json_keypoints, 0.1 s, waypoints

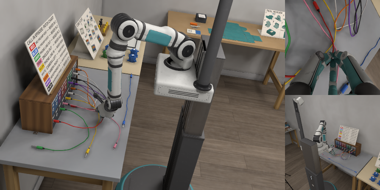R 428 37 51, 29 -59 -76, -96 -21 -20, 9, tips 0 -12 147, 11 -3 147, 7 10 148, -6 11 148, -11 -4 148. Camera 221 1493 1169, 0 -84 -55, -99 -8 13
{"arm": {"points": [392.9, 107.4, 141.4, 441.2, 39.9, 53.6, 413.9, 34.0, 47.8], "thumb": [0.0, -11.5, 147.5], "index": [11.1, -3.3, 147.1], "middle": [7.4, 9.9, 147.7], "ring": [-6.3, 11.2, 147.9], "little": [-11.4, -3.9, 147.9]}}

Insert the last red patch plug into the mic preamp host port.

{"arm": {"points": [390.0, 108.8, 147.8, 434.0, 40.2, 59.3, 414.9, 36.1, 55.2], "thumb": [0.0, -10.0, 147.0], "index": [9.7, -3.2, 146.4], "middle": [6.1, 7.8, 146.4], "ring": [-5.3, 4.7, 145.5], "little": [-7.1, -1.1, 146.1]}}
